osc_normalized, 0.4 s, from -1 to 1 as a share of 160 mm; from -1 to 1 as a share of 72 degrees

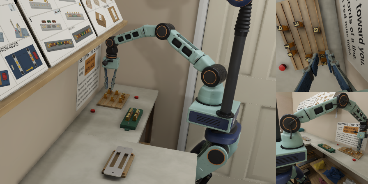R 673 -90 886, 0 0 -100, 97 26 0, 24. Base. Camera -293 1864 1665, 34 -87 -35, -91 -40 10

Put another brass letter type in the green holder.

[0.004, -0.002, -0.077, 0.000, 0.000, 0.000, 0.65, 0.000, 0.000, 0.000]
